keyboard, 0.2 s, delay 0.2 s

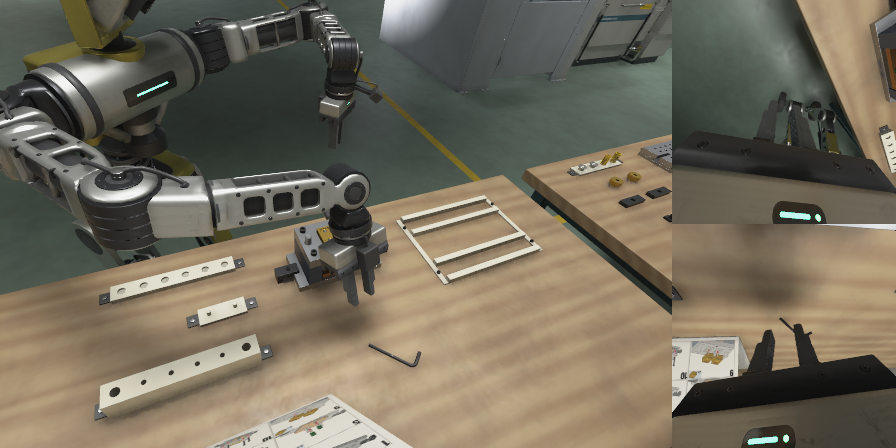R 86 525 361, 22 94 -27, 77 0 63, 28. L 35 470 774, 0 100 0, -39 0 -92, 19. Base. Camera 627, 5 70 71, 100 -8 0

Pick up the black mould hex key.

R> d14 f21 s18 k1 q7 l2
